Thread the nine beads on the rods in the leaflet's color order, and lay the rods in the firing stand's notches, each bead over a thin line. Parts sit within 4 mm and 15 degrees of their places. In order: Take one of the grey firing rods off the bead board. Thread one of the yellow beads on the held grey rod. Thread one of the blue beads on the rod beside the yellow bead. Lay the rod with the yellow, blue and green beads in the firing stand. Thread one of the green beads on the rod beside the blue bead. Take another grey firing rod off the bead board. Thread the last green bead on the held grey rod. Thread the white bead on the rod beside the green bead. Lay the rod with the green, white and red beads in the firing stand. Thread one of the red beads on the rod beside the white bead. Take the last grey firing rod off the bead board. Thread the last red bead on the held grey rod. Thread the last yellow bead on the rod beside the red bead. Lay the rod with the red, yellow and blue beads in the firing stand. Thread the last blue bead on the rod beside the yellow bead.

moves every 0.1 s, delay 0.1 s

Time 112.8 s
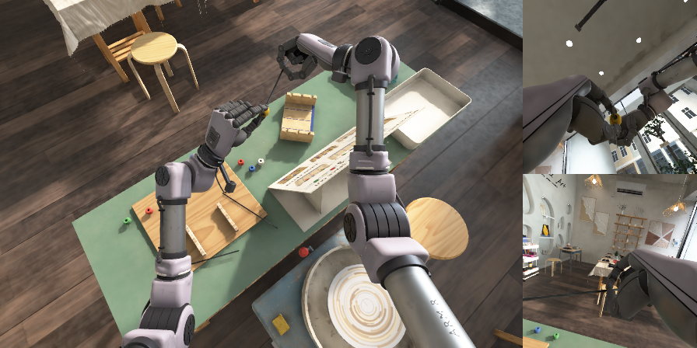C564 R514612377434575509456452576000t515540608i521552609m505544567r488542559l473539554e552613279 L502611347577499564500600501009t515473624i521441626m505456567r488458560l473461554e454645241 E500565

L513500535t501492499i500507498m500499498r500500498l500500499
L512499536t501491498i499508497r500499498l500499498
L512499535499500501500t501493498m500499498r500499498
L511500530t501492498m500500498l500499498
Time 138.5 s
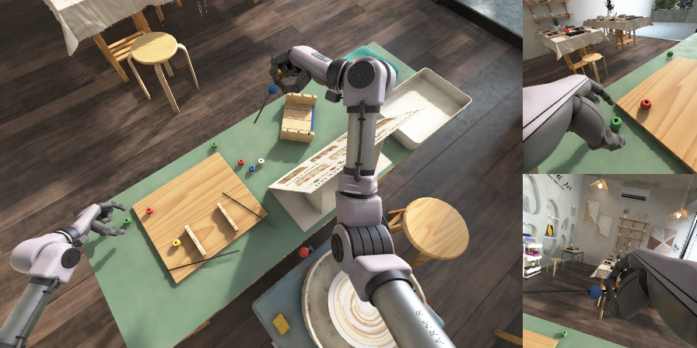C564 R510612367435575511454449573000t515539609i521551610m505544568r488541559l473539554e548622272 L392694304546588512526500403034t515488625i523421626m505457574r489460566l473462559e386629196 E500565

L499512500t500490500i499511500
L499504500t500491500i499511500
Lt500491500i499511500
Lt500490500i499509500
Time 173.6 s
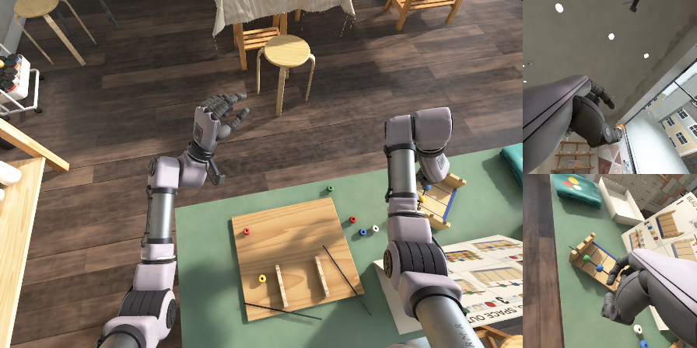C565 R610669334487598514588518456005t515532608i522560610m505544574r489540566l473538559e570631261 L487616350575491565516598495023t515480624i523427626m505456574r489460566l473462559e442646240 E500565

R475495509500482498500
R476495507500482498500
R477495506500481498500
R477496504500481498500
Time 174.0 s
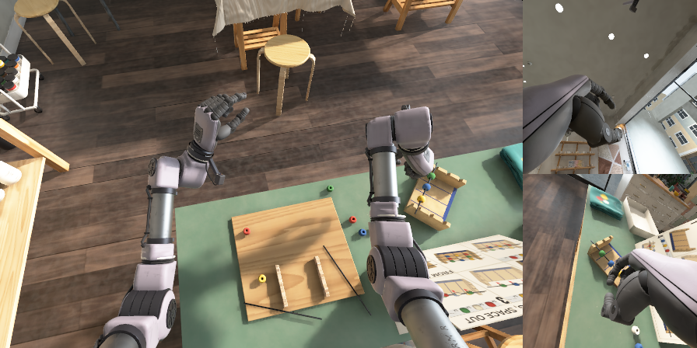C565 R601667338487599511596515478005t515532608i522560610m505544574r489540566l473538559e565633260 L487616350575491565516598495023t515480624i523427626m505456574r489460566l473462559e442646240 E500565

R477497503500481498500
R478497502500481498500
R479498501499481498500
R481499499499481498500
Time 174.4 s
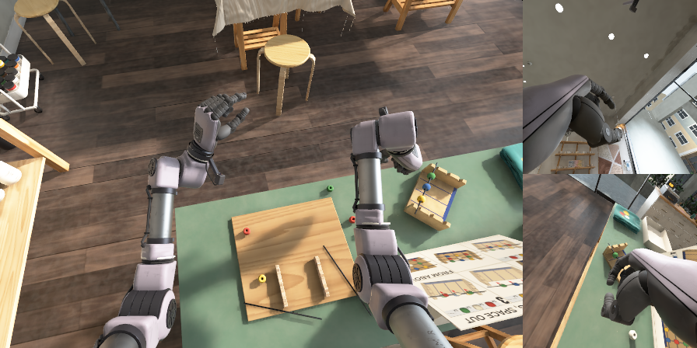C565 R592666339487599507599512505005t515532608i522560610m505544574r489540566l473538559e558637256 L487616350575491565516598495023t515480624i523427626m505456574r489460566l473462559e442646240 E500565

R482500498499481498500
R483501497500482498500
R483502496500481498500
R485503495499481498500
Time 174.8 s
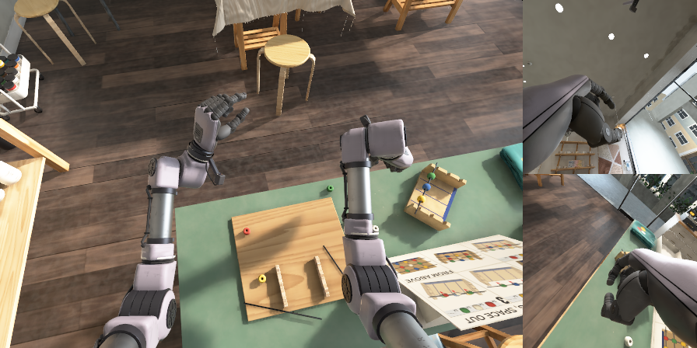C565 R584665338490599502594509532005t515532608i522560610m505544574r489540566l473538559e553640252 L487616350575491565516598495023t515480624i523427626m505456574r489460566l473462559e442646240 E500565

R487504494499481498500
R488505493500481498500
R489506492500482498500
R489507491500482498500
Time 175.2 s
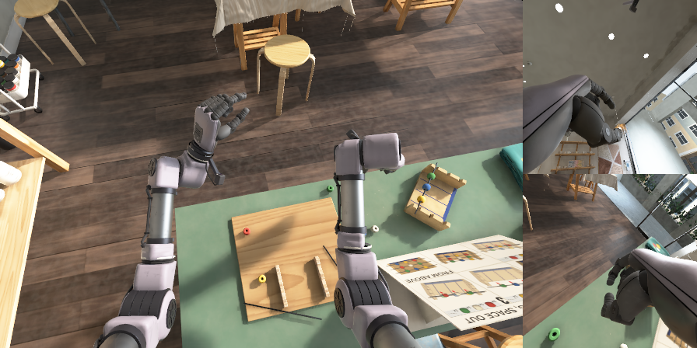C565 R578667335493600499580506560005t515532608i522560610m505544574r489540566l473538559e549645243 L487616350575491565516598495023t515480624i523427626m505456574r489460566l473462559e442646240 E500565

R490508491500481498500
R491509490500481498500
R492511490501481498500
R492511489501481498500
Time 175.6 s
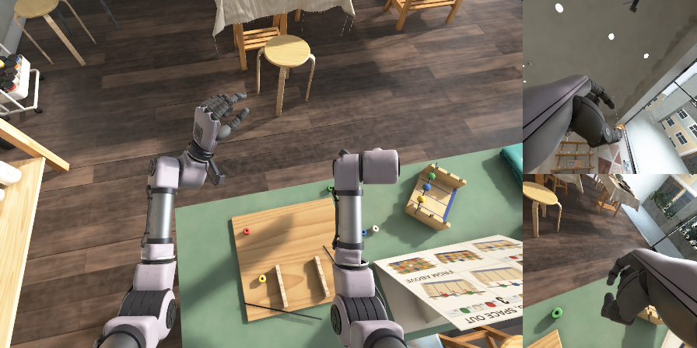C565 R574671331497600497560504580005t515532608i522560610m505544574r489540566l473538559e548648235 L487616350575491565516598494023t515480624i523427626m505456574r489460566l473462559e442646240 E500565

R493512488501482499500
R493512488502483499500
R495510489502485499500
R496507492501489500500
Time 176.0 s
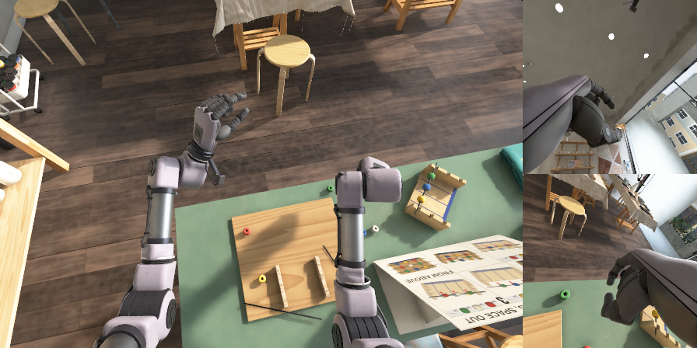C565 R571676326501600499538500593005t515532608i522560610m505544574r489540566l473538559e549651226 L487616350575491565516598494023t515480624i523427626m505456574r489460566l473462559e442646240 E500565

R498503496501495500500
hold
hold
R500500500500500501500
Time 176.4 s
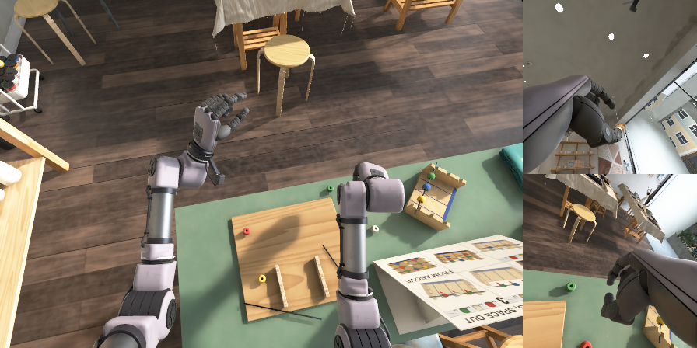C565 R570677324501600500531499595005t515532608i522560610m505544574r489540566l473538559e550652224 L487616350575491565516598494023t515480624i523427626m505456574r489460566l473462559e442646240 E500565

hold
hold
hold
B497503498
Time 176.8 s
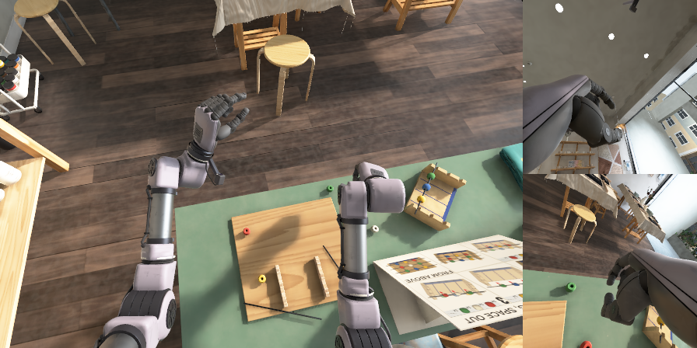C565 R570677324500600500531500595005t515532608i522560610m505544574r489540566l473538559e550652224 L487616350575491565516598494023t515480624i523427626m505456574r489460566l473462559e442646240 E500565

B491508495
B483516490
B476523485
B469530480
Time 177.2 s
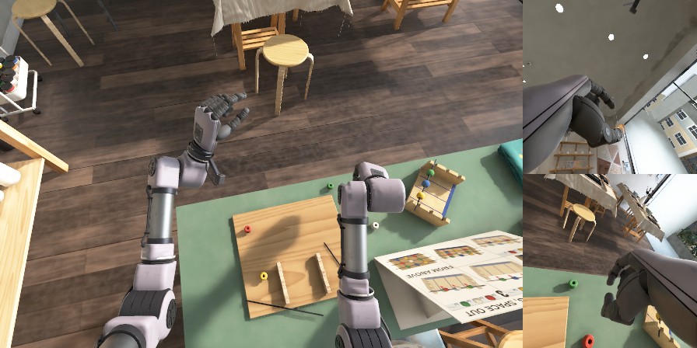C564 R570678323500600500531500595005t515532608i522560610m505544574r489540566l473538559e550653223 L487617348575491565517598495023t515480624i523427626m505456574r489460566l473462559e442647238 E500565

B463536477
B458541474
B455544472
B453547470
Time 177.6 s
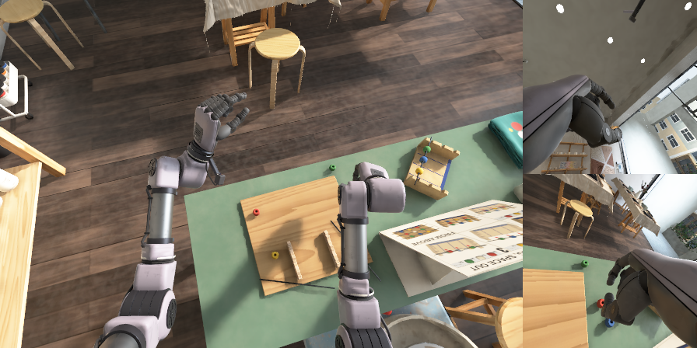C564 R570676324500600500532500595005t515532608i522560610m505544574r489540566l473538559e549650224 L487615350576491565516598494023t515480624i523427626m505456574r489460566l473462559e441645241 E500565

B451550469
B450550469
B450549469
B453546470
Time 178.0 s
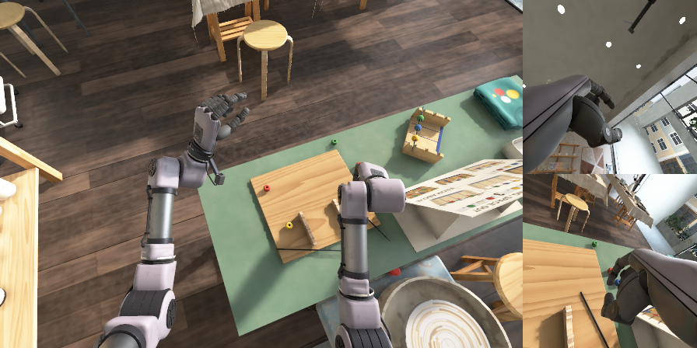C565 R572676320500600500533500594005t515532608i522560610m505544574r489540566l473538559e550651220 L489615347577491564516598494023t515480624i523427626m505456574r489460566l473462559e442645238 E500565

B456544472
B461540475
B464535477
B471528481
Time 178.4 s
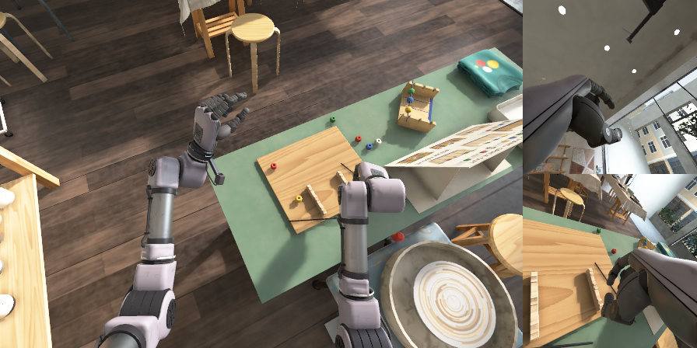C565 R574678322500600501532500595005t515532608i522560610m505544574r489540566l473538559e553653222 L491617348576491565516598494023t515480624i523427626m505456574r489460566l473462559e445647238 E500565

R502499502 B477522486
B484515491
B492508495
hold
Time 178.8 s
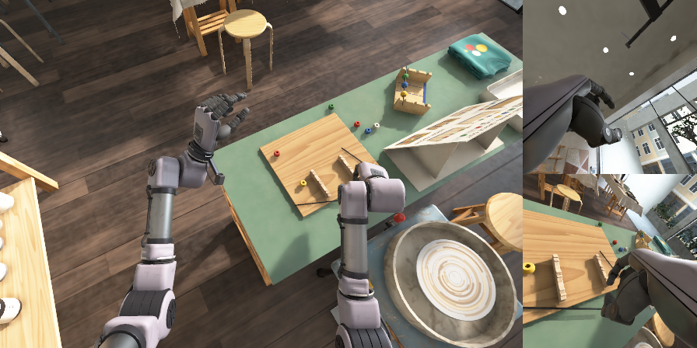C564 R569676324500600500532500595005t515532608i522560610m505544574r489540566l473538559e549651225 L486615350575491565516598494023t515480624i523427626m505456574r489460566l473462559e441645241 E500565

hold
hold
hold
hold
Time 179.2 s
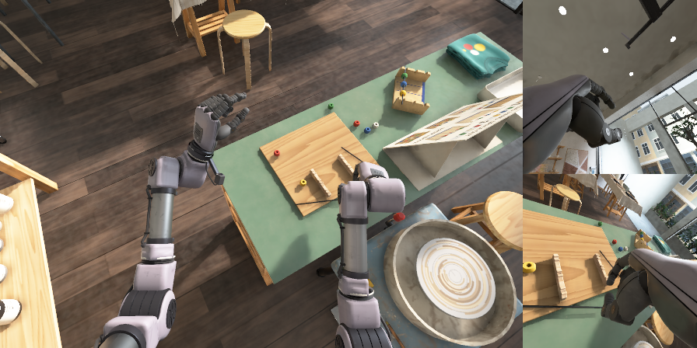C564 R573676325500600500532500595005t515532608i522560610m505544574r489540566l473538559e553651226 L490615351576491565516598494023t515480624i523427626m505456574r489460566l473462559e444645241 E500565

hold
R503509497
R505520494
R505531494
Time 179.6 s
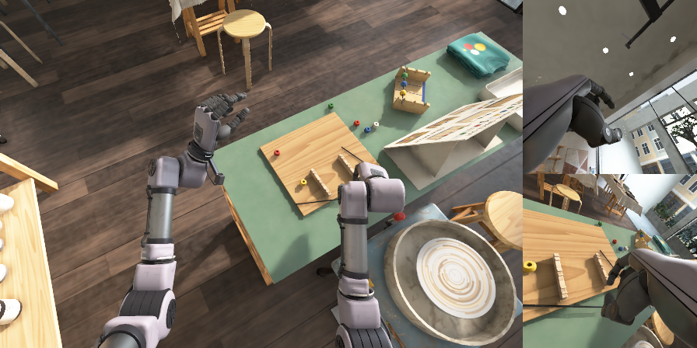C564 R574679325500600500532500595005t515532608i522560610m505544574r489540566l473538559e554651223 L490615351576491565516598494023t515480624i523427626m505456574r489460566l473462559e444645242 E500565

R503536497
R501531499
R500522499
R500511499
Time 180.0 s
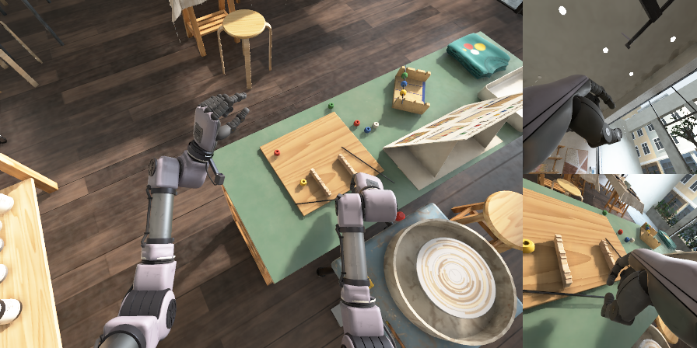C564 R575691323500600500532500595005t515532608i522560610m505544574r489540566l473538559e555652221 L490615351576491565516598494023t515480624i523427626m505456574r489460566l473462559e445645242 E500565

hold
R500500500
hold
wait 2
R500507500500501500500
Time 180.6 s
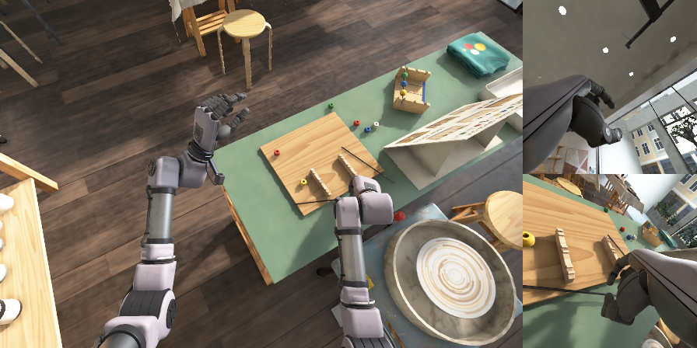C564 R575694323500600500532500595005t515532608i522560610m505544574r489540566l473538559e555652220 L490615351576491565516598494023t515480624i523427626m505456574r489460566l473462559e445645242 E500565

R499513500
R499514500
R500511500
R500507500499500500500
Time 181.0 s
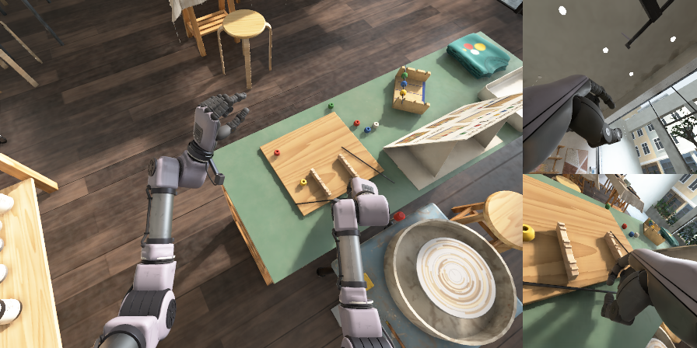C564 R575699323500600500533500595005t515532608i522560610m505544574r489540566l473538559e555652220 L490615351576491565516598494023t515480624i523427626m505456574r489460566l473462559e445645242 E500565

R500502500
hold
hold
hold
hold
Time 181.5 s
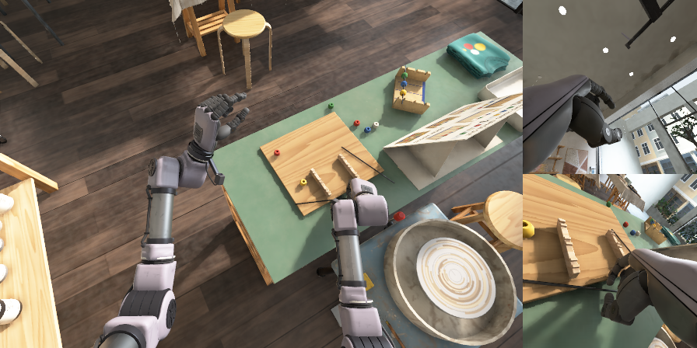C564 R575699323500600499533501595005t515532608i522560610m505544574r489540566l473538559e555652220 L490615351576491565516598494023t515480624i523427626m505456574r489460566l473462559e445645242 E500565

hold
R501500501
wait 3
Rt500501500i500498500
Rt500505500i499494500
hold
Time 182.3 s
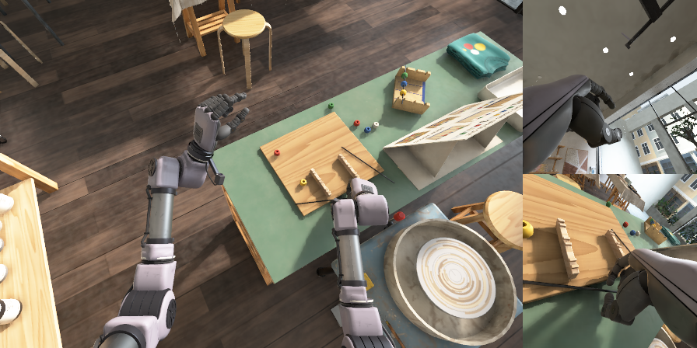C564 R575699323500600499533501595003t515533608i522558610m505544574r489540566l473538559e555652220 L490615351576491565516598494023t515480624i523427626m505456574r489460566l473462559e445645242 E500565

Ri499494500
Rt500503500i499494499
Rt500503500
Rt500503500
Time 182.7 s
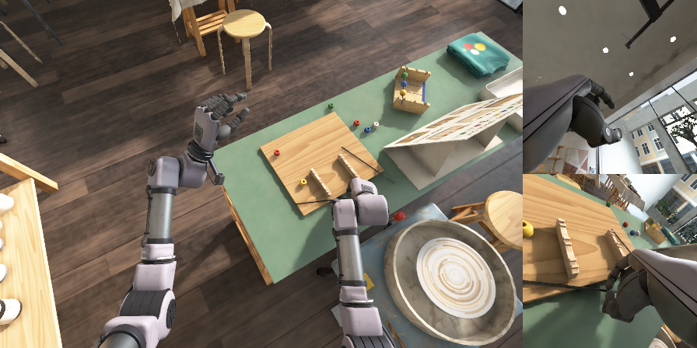C564 R575699323500600499533501595000t515538609i521552610m505544574r489540566l473538559e555652220 L490615351576491565516598494023t515480624i523427626m505456574r489460566l473462559e445645242 E500565

Rt500500499
Rt501502498i500496497m500500499r500500499l500500499
Rt501504497i499494496m500500497r500500497l500500497
Rt501506497
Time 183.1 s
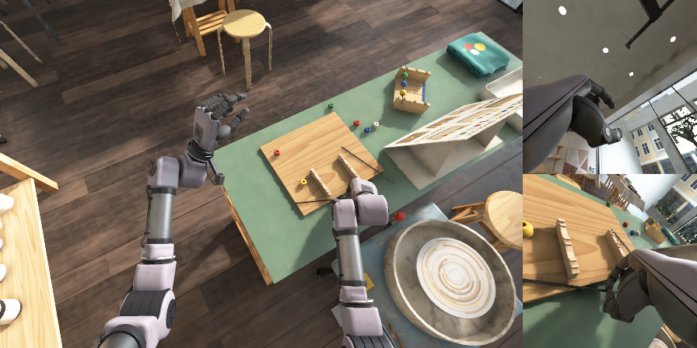C564 R575699323500600499533501595000t515538608i521551609m505544573r489540565l473538558e555652220 L490615351576491565516598494023t515480624i523427626m505456574r489460566l473462559e445645242 E500565

Ri499494496m500500497r500500497
Rt501504499i500496498m500500497r500500497l500500498
R500498500500500501500t501503499m500500497l500500498 L500502500t500502500i500498500
R500490500500500503500m500500497r500500497 L500510503497502504500t500505500i500495500
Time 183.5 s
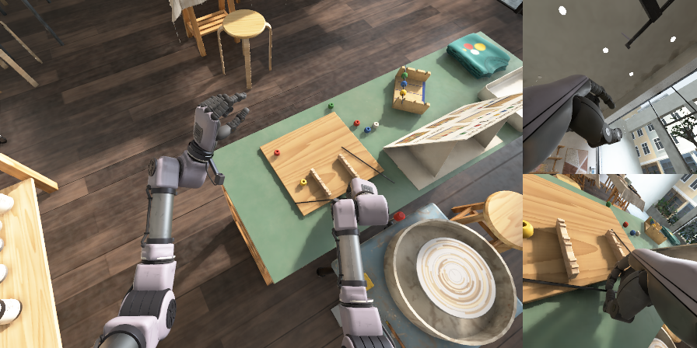C564 R575699323499600499533501595000t515538608i521550610m505544569r489540561l473538555e556652220 L490615351576491565516598494023t515480624i523427626m505456574r489460566l473462559e445645242 E500565

R500481500499500506500 L499520506494505507500t501508500i501492500
R496469505500498509500r500501499l500501499 L497529508490507510500t501509500i501491500
R491460510501495510500 L494536509488508512500t500507500
R483457516504491509500 L491538509486507513500
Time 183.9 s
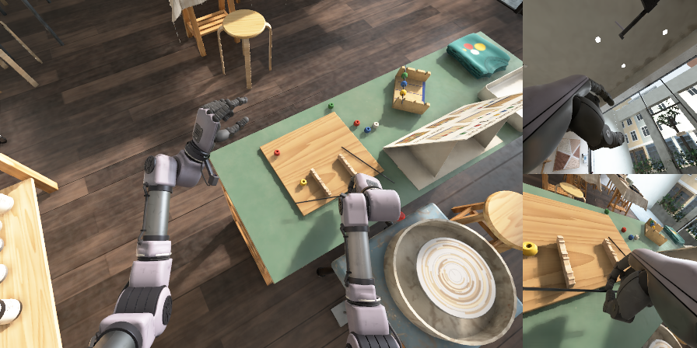C564 R573687325489599500530504595000t515538608i521550610m505544567r489541560l473538554e559652223 L489627354581509558503598481037t515489624i524417626m505456574r489460566l473462559e441644244 E500565

R477457521506488508500 L487539509485506513500
R474460523507487506500 L485537508485504513500
R473460525509487505500 L482538507484503513500
R472463526509487505500 L480535507483502512500
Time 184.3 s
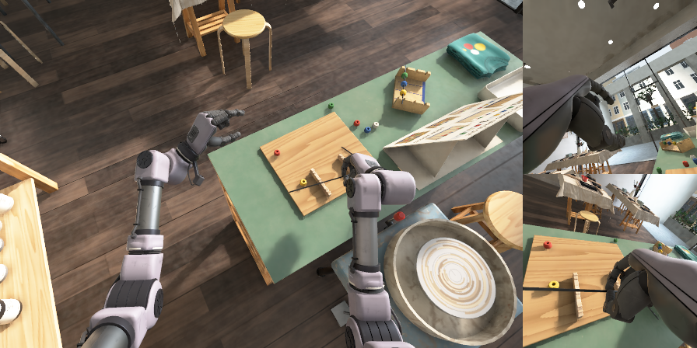C564 R562670335479598507512495599000t515538608i521550610m505544567r488541560l473539554e557649231 L483644357581535547483591461039t515491624i524417626m505456574r489460566l473462559e437642247 E500565

R471463527509486505500 L477535506483502511500
R471463527509486506500 L474533506483500511500
R471464526508486506500 L472531505483499511500
R471464526508486506500 L470531503483497511500
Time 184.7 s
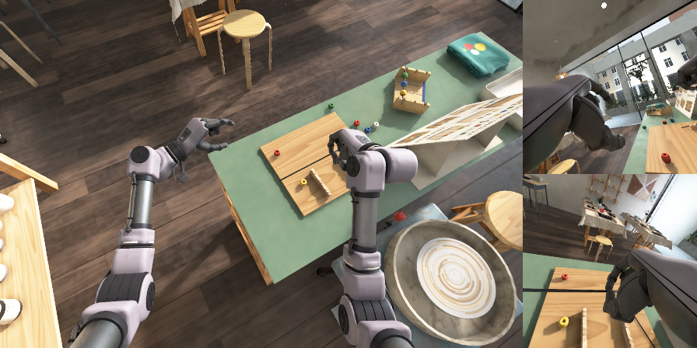C564 R551657345471595514495484599000t515538608i521550610m505544567r488541560l473539554e555646239 L474658358575555536471577443039t515491624i524417626m505456574r489460566l473462559e434641249 E500565

R471463527508486507500 L468529503483496510500
R471463527508487508500 L466527502483495510500
R472464527508487508500 L465524502483495510500
R471464527508486508500 L463523500483493510500
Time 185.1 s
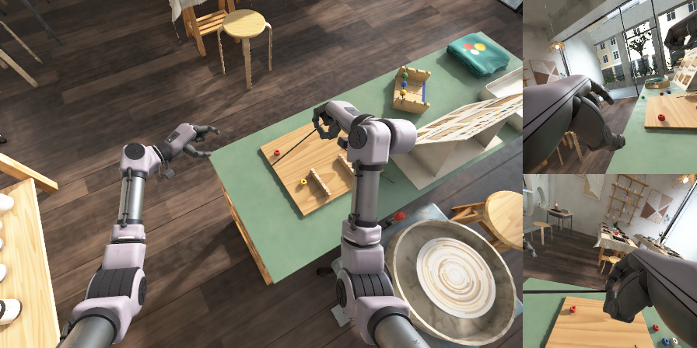C564 R537639357458589517476471593000t515538608i521550610m505544567r488541560l473539554e553638255 L458672359563574522465553422039t515491624i524417626m505456574r489460566l473462559e429638252 E500565

R472463527507486508500 L462521500484492510500
R472464526506487509500 L461519499484491510500
R473465526506487509500 L461517499485491509500
R473466526505487509500 L459515498485490509500
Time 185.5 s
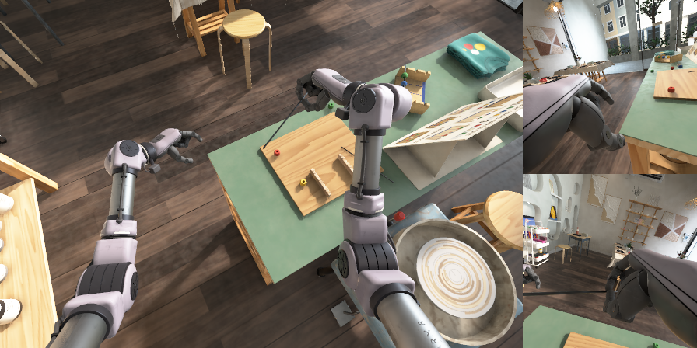C564 R524624368444582515462459583000t515538608i521550610m505544567r488541560l473539554e553627268 L441680358551586510471529409039t515491624i524417626m505456574r489460566l473462559e426636254 E500565

R477469524504489508500 L459513497486489509500
R482476518503491506500 L459511496487488510500
R488485512503494504500 L461509495488488509500
R494493506 L467506496490490507500
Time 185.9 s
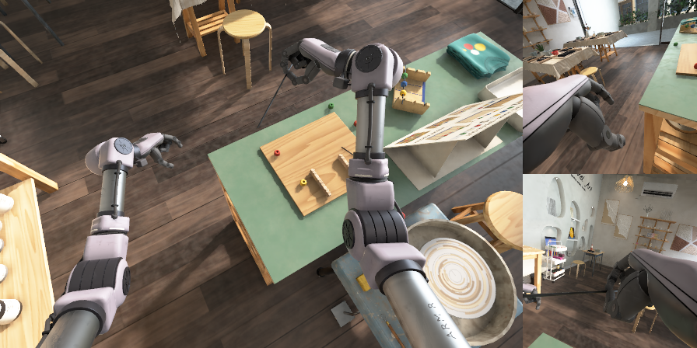C564 R516613376436576511455451575000t515538608i521550610m505544567r488541560l473539554e554615278 L423685356539592501485507401039t515491624i524417626m505456574r489460566l473462559e422633255 E500565

L476504497493492506500
R500500500500500501500 L488502499
L496501499499499501500
hold
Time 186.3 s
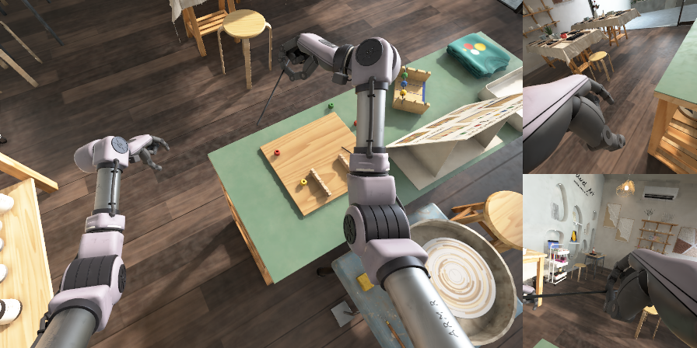C564 R515613377434575511455450574000t515538608i521550610m505544567r488541560l473539554e554614278 L417687355534594497492500400039t515491624i524417626m505456574r489460566l473462559e421632256 E500565

hold
hold
L501500500
L501500500
L502500500
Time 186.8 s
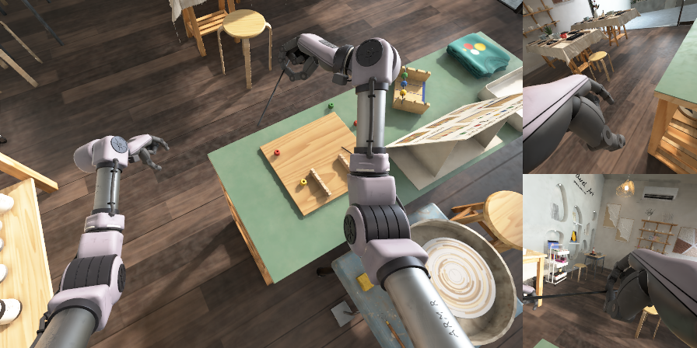C564 R515613377434575511455450574000t515538608i521550610m505544567r488541560l473539554e554614278 L417686355534594497492500400039t515491624i524417626m505456574r489460566l473462559e421632256 E500565

hold
hold
hold
B502498499
B505493497
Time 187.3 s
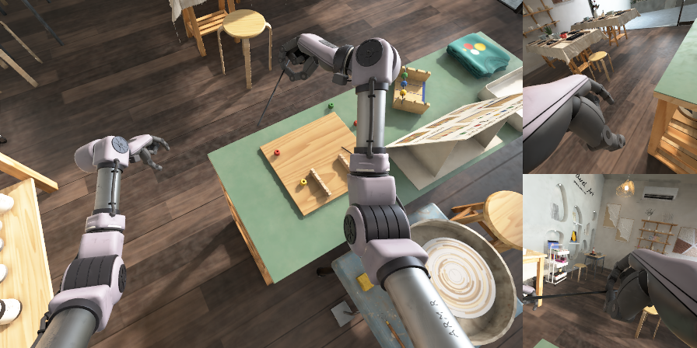C564 R515613377434575511455450574000t515538608i521550610m505544567r488541560l473539554e554614278 L417686355534594497492500400039t515491624i524417626m505456574r489460566l473462559e421633256 E500565

R501499501 B510485493
B515477489
B520470485
B524463482
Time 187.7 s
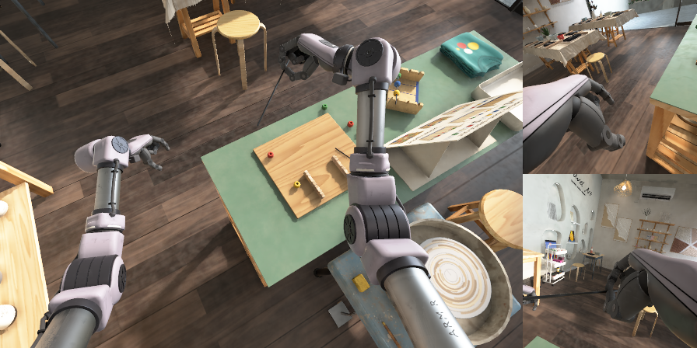C565 R516612376435575511456450575000t515538608i521550610m505544567r488541560l473539554e554613277 L418685355534594497490500400039t515491624i524417626m505456574r489460566l473462559e422632256 E500565

B529456479
B532450477
B534447475
B537443473
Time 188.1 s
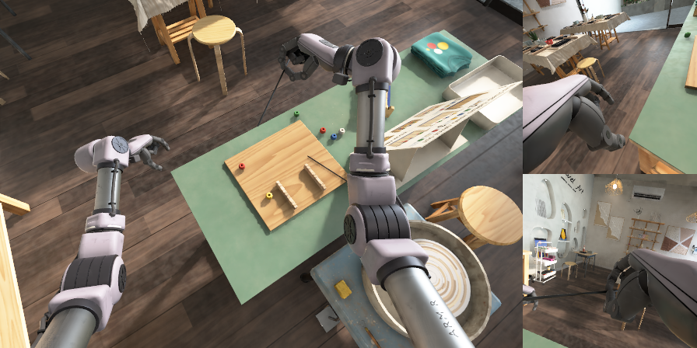C564 R523615382435575512457450575000t515538608i521550610m505544567r488541560l473539554e564617283 L424689362534594497490500401039t515491624i524417626m505456574r489460566l473462559e431635265 E500565

B538440472
B538440472
B538440471
B538441471
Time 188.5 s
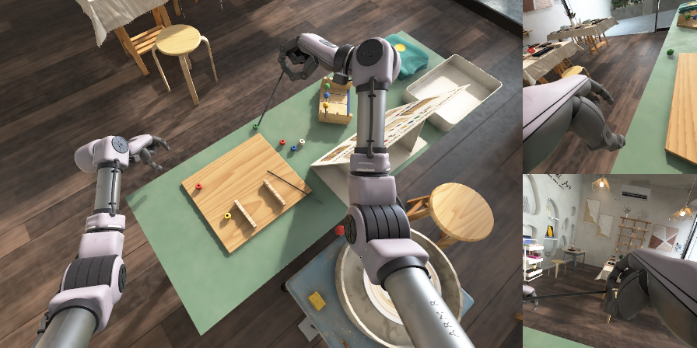C564 R512610378434575511456450574000t515538608i521550610m505544567r488541560l473539554e550611279 L414684356534594497491500400039t515491624i524417626m505456574r489460566l473462559e418630257 E500565

B537443473
B535446474
Rt503504499i500496497 L500500500 B532451477
B528457480
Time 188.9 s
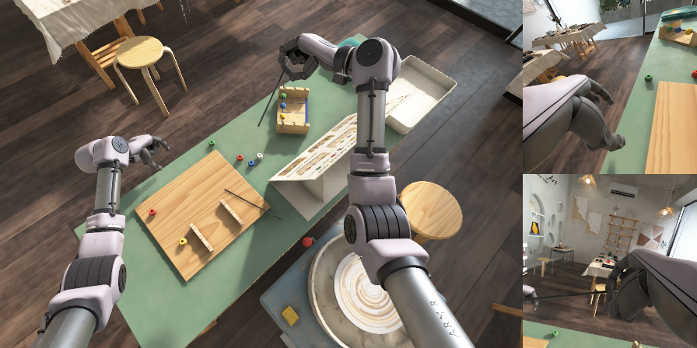C564 R524612380435575512456450575000t515538608i521550610m505544567r488541560l473539554e564614282 L426686360534594497490500401039t515491624i524417626m505456574r489460566l473462559e431632263 E500565

B524463482
B520470485
B516477489
B511484493
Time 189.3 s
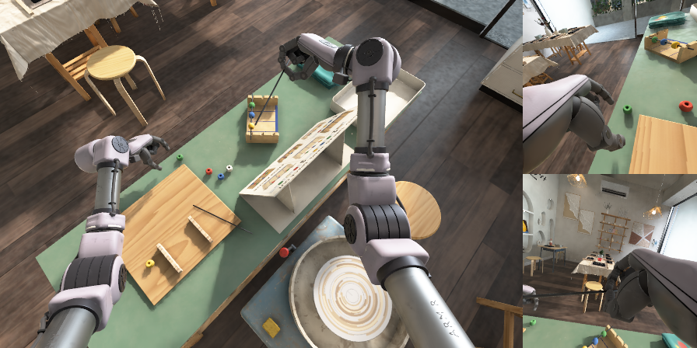C565 R518614378434575511456450574000t515538608i521550610m505544567r488541560l473539554e558616279 L420688356534594497491500400039t515491624i524417626m505456574r489460566l473462559e425634258 E500565

B505492496
hold
hold
hold
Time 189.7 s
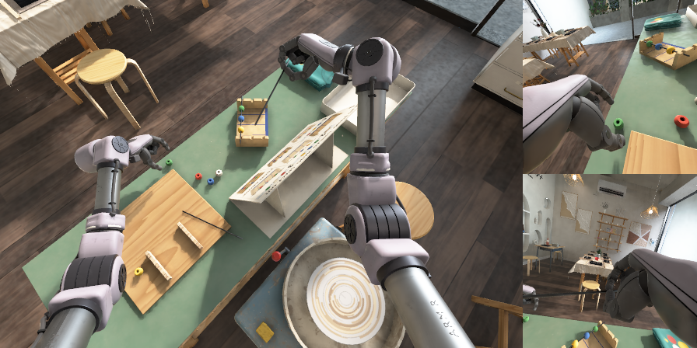C564 R514613377434575510454450574000t515538608i521550610m505544567r488541560l473539554e554614279 L416687355534594497492500400039t515491624i524417626m505456574r489460566l473462559e422633255 E500565

hold
hold
hold
L502511504500501500500t500498500
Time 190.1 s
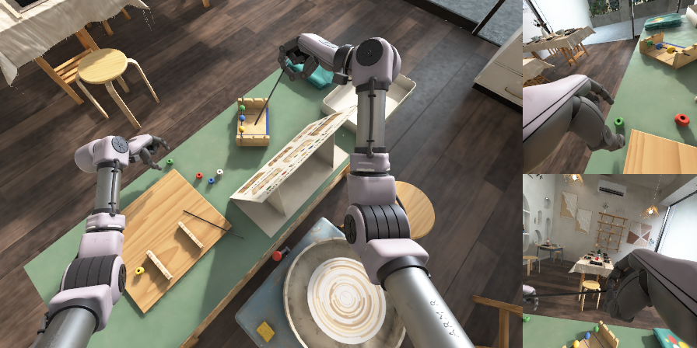C564 R514613377434575510455450574000t515538608i521550610m505544567r488541560l473539554e554614279 L416687355534594497492500400039t515491624i524417626m505456574r489460566l473462559e422633256 E500565

L505523507t500495500i500504500
L505526506500501501500t500492500i499507500
L502521503t500490500i499510500
L500513500t500490500i499511500
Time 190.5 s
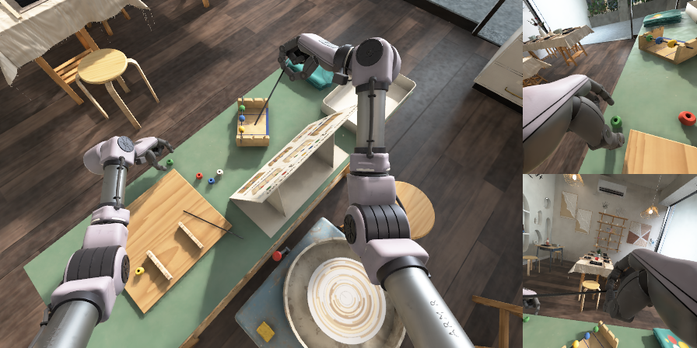C564 R514613377434575510455450574000t515538608i521550610m505544567r488541560l473539554e554614279 L418695357534594497491500400032t515485624i523421626m505456574r489460566l473462559e424629262 E500565

L500505500500500500500t500491500i499511500
Lt500492500i499511500
Lt500491500i499511500
Lt500490500i499506500
